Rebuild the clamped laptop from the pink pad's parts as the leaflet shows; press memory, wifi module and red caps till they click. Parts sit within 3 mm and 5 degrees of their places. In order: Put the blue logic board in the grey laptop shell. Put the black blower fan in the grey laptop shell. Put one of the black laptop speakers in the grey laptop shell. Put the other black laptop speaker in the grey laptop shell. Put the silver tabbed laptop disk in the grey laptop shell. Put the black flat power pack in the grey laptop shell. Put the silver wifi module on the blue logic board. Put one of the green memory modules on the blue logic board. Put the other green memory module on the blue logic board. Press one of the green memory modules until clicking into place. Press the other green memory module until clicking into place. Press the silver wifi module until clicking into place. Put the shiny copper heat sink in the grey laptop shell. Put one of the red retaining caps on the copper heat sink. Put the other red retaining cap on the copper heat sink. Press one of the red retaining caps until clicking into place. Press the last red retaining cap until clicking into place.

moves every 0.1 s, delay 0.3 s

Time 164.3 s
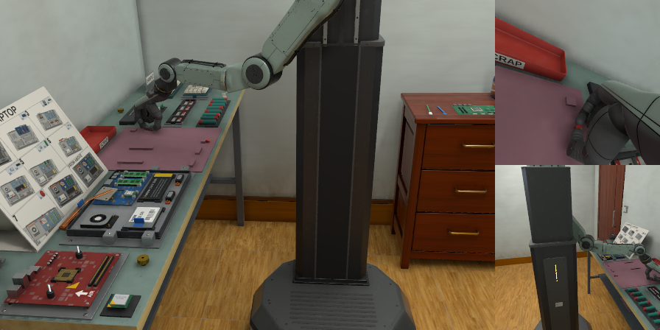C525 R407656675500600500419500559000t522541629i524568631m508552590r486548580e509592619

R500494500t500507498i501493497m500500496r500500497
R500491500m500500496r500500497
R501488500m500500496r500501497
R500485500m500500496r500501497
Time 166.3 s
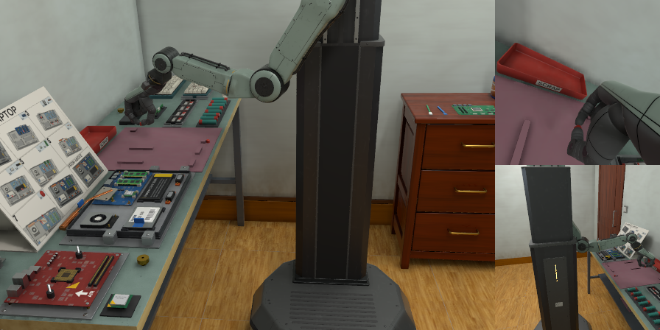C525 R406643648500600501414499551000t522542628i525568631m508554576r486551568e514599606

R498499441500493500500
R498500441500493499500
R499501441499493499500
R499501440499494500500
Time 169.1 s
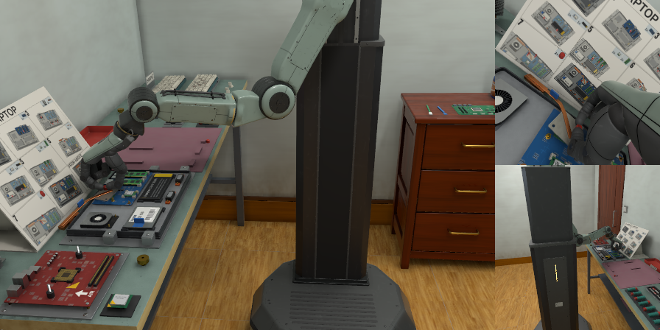C525 R402650545499600500401499512000t522542628i525568631m508554576r486551568e514599572

R501504501t501506499i501493496
R501501501
R501499501
R500498500
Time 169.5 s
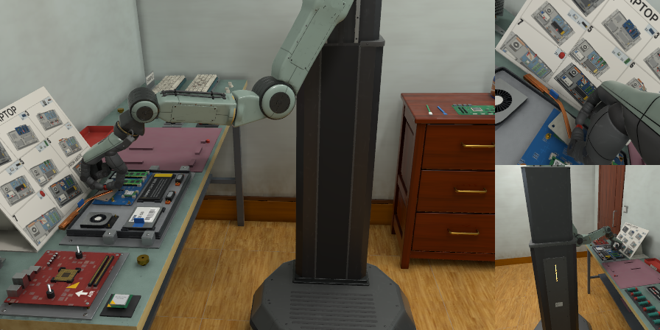C525 R402650545499600500401499512000t522542627i525567630m508554576r486551568e514599572

R500498500
hold
hold
hold
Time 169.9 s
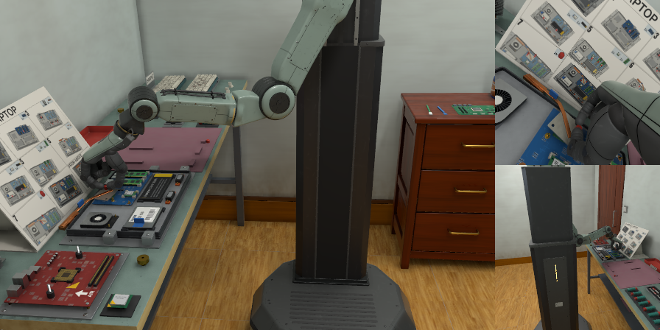C525 R402649545500600500401499512000t522542628i525567630m508554576r486551568e514599572

R499500500500500499500
hold
R499501500
R500503500
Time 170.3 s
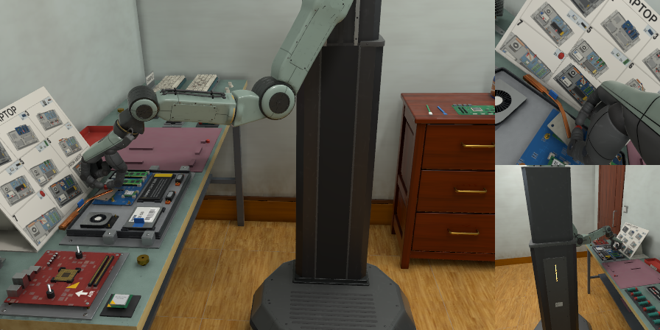C525 R402649545500600500401500512000t522542628i525567630m508554576r486551568e514599572

R500504500
R500505500
R500505501
R501506501
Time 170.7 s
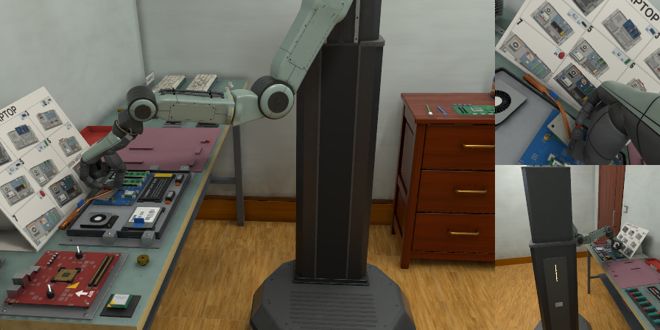C525 R401649545500600500401500512000t522542628i525567630m508554576r486551568e514598572

hold
hold
hold
hold
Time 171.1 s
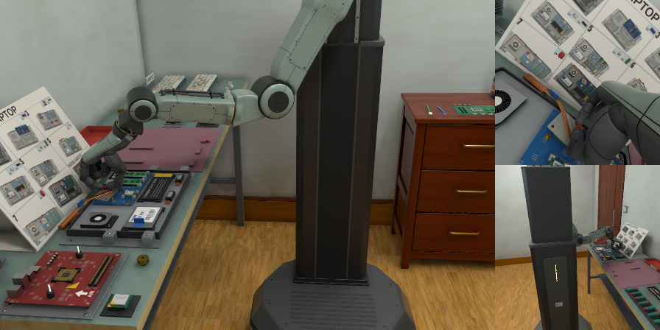C525 R401650545500600500401500512000t523542628i525567630m508554576r486551568e514598572

R501503500
R501501500
R500499500
R501497501
hold
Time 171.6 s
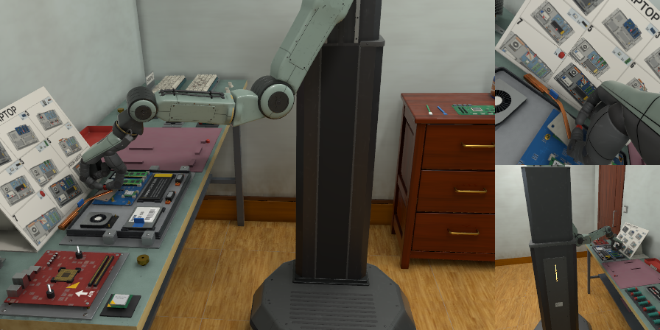C525 R401650545500600500401500512000t523542628i525567630m508554576r486551568e514599572

R500499500
hold
hold
R501500500
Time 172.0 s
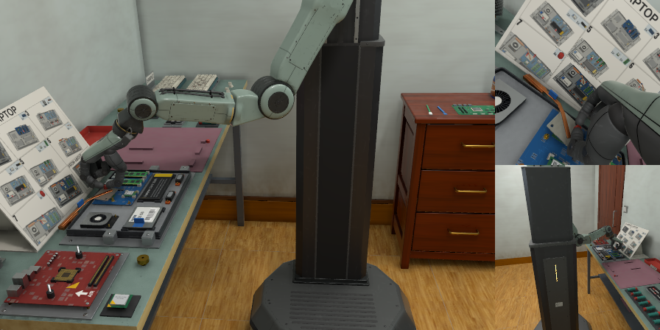C525 R402649545500600500401500512000t523542628i525567630m508554576r486551568e514599572

R503501500
R502502499
R501503499
R500504500
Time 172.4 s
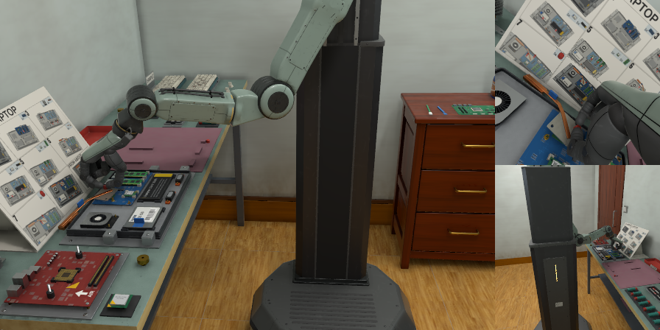C525 R402649545500600500401500512000t523542628i525567630m508554576r486551568e514599572

R500505500
R501505501
R501506501
hold
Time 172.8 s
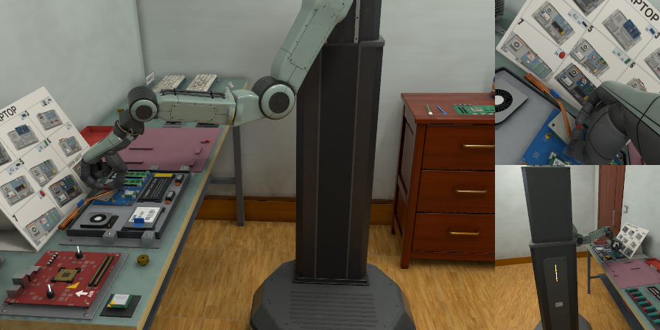C525 R402649545500600500401500512000t522542628i525567630m508554576r486551568e514599572

hold
hold
R501503500
R501500500
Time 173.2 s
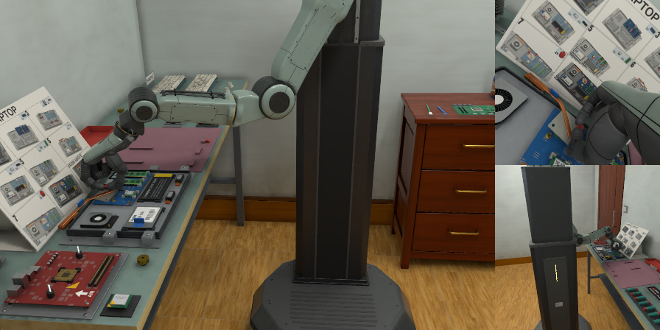C525 R402650545500600500401500512000t523542628i525567629m508554576r486551568e514599572

R501498500500501500500
R500497500
R500497500
Rt501507497i501494497
hold
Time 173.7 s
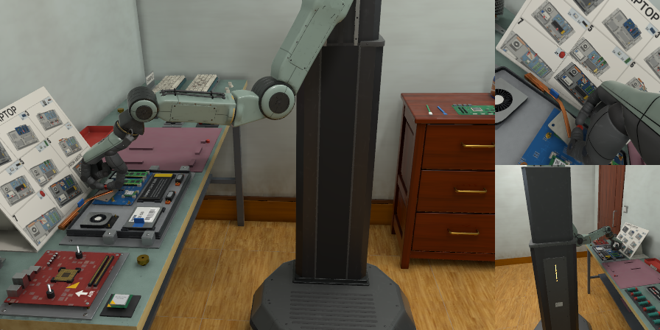C525 R402649545500600500401500513000t523542628i525567630m508554576r486551568e514599572

hold
R500500500500499500500
R499501499
R499502500
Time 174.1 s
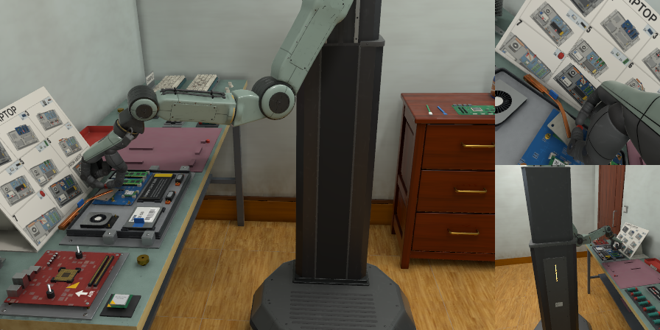C525 R402649545500600500401500513000t523542628i525567630m508554576r486551568e514599572

R500503500
R500503500
R500503500
R501504500
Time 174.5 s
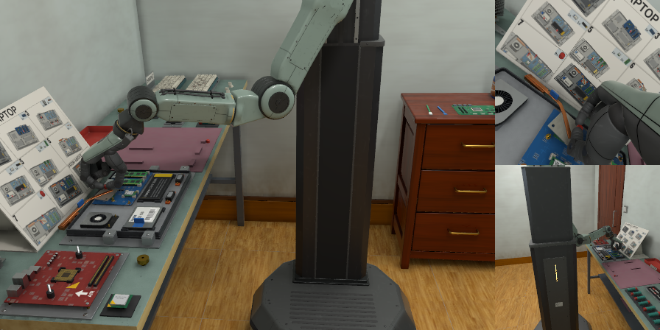C525 R402649545500600500401500512000t523543628i525567630m508554576r486551568e514599572

R501505500
hold
hold
R500503500
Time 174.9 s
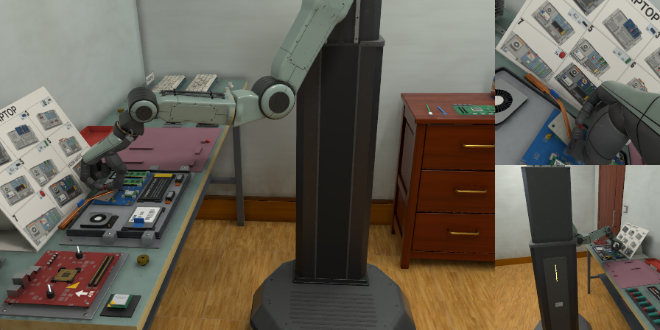C525 R402650545500600500401500512000t523543628i525567630m508554576r486551568e514599572

R501500500
R501498500
R500497500
R500497500
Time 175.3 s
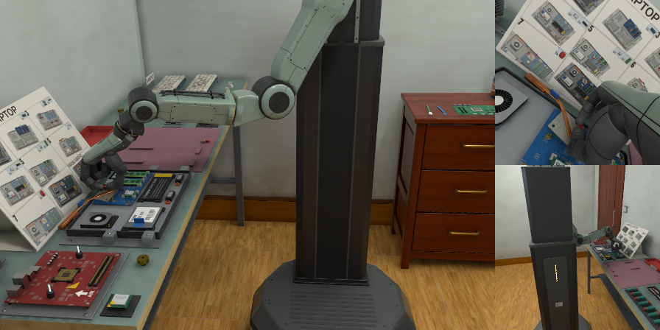C525 R402650545500600500401500512000t523543627i525567630m508554576r486551568e514599572

hold
hold
hold
R500500502
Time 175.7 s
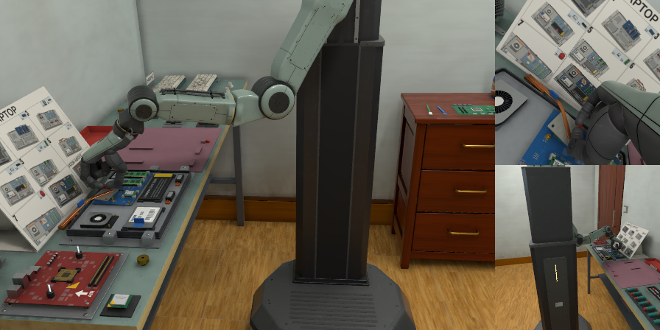C525 R402649545500600500401500512000t523543628i525567630m508554576r486551568e514599572

R500501503
R500502502
R501503501
R500503500
R500503500
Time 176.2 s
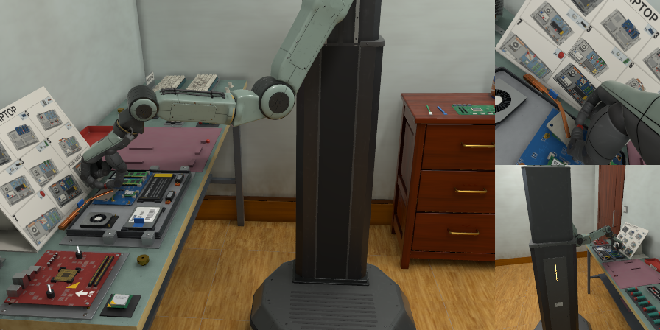C525 R402649545500600500401500512000t523543628i525567630m508554576r486551568e514599572

R500504500
R501505500500500499500
hold
hold
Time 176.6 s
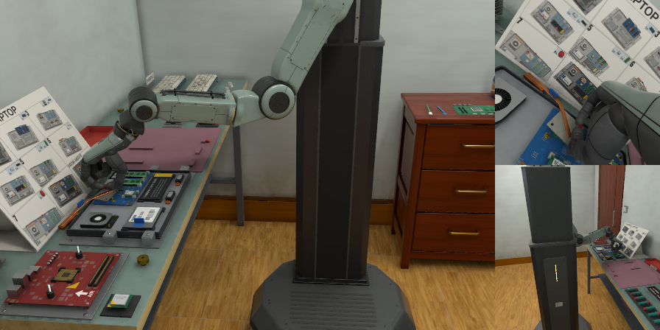C525 R402650545500600500401500512000t523543628i525567630m508554576r486551568e514599572

R501502500
R501500500
R500498500
R500497500
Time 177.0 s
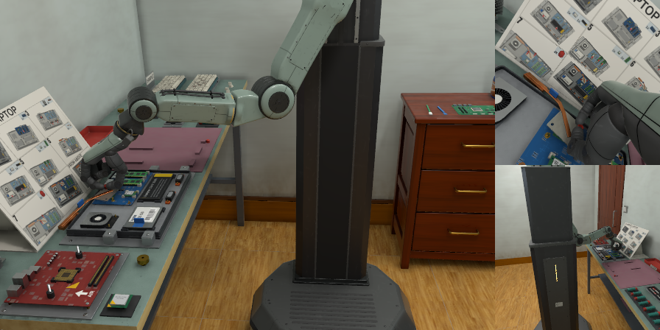C525 R402650545501600500401501512000t523543627i525568630m508554576r486551568e514599572

R500497500
hold
R500499500
hold
